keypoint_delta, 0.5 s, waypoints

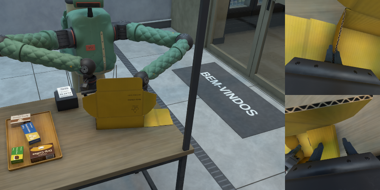R -229 914 1326, 17 96 -21, -98 14 -13, 62. L 19 1018 1372, 4 92 -38, -99 0 -11, 3. Base. Camera 1036, 1 54 84, 100 -2 0

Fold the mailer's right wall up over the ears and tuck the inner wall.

R536556521458504463482481469 L500510500504500501496500500 B500500500
